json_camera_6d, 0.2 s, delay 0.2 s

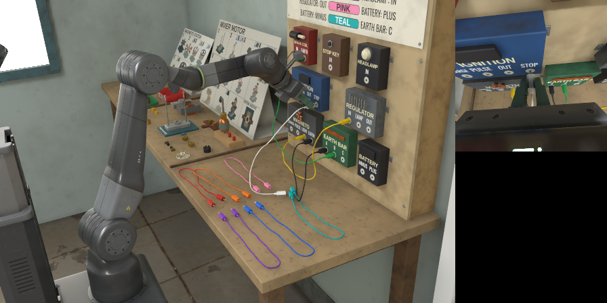R 252 -150 1483, 68 48 55, 41 36 -84, 13. Base. Camera 1541, -6 -91 -42
{"arm": {"position": [0.252, -0.150, 1.483], "rotation": [0.601, -0.798, -0.045, 0.414, 0.359, -0.836], "gripper": 0.013}, "base": [0.000, 0.000, 0.000]}

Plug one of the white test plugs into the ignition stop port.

{"arm": {"position": [0.264, -0.153, 1.487], "rotation": [0.597, -0.801, -0.048, 0.415, 0.359, -0.836], "gripper": 0.000}, "base": [0.000, 0.000, 0.000]}
